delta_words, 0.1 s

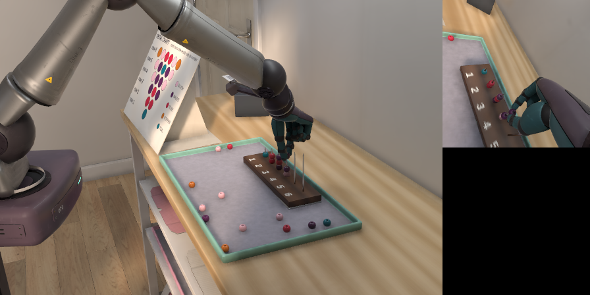R 124 509 1165, -1 100 0, 55 0 84, 3, tips 15 35 125, 16 60 126, 7 45 63, -10 43 56, -22 42 51. Camera 598, -2 39 92, 100 5 0

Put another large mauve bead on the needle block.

R down 6 tipaway 0 close 3t501511496i502490497m500500500r500500501l501500500
